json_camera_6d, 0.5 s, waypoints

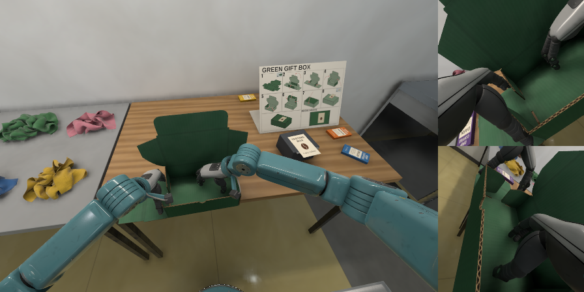R -27 147 633, -1 68 74, -91 -31 27, 69, tips 15 3 124, 21 88 126, 4 88 125. L -189 157 577, 9 67 74, 17 72 -67, 96, tips 12 15 122, 20 -101 126, 4 -106 125. Base. Head -8 47. Camera 1359, 0 -68 -73
{"right": {"position": [-0.027, 0.147, 0.633], "rotation": [-0.411, 0.667, -0.621, -0.912, -0.309, 0.271], "gripper": 0.069, "thumb": [0.015, 0.003, 0.124], "index": [0.021, 0.088, 0.126], "middle": [0.004, 0.088, 0.125]}, "left": {"position": [-0.189, 0.157, 0.577], "rotation": [0.981, -0.189, 0.050, 0.173, 0.719, -0.673], "gripper": 0.096, "thumb": [0.012, 0.015, 0.122], "index": [0.020, -0.101, 0.126], "middle": [0.004, -0.106, 0.125]}, "base": [0.000, 0.000, 0.000], "head": [-0.148, 0.820]}

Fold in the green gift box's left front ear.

{"right": {"position": [-0.024, 0.156, 0.640], "rotation": [-0.409, 0.668, -0.622, -0.913, -0.297, 0.281], "gripper": 0.068, "thumb": [0.015, 0.005, 0.124], "index": [0.021, 0.089, 0.126], "middle": [0.004, 0.089, 0.125]}, "left": {"position": [-0.134, 0.141, 0.592], "rotation": [0.985, -0.128, 0.112, 0.170, 0.719, -0.674], "gripper": 0.096, "thumb": [0.019, 0.011, 0.124], "index": [0.022, -0.109, 0.123], "middle": [0.004, -0.107, 0.126]}, "base": [0.000, 0.000, 0.000], "head": [-0.147, 0.820]}
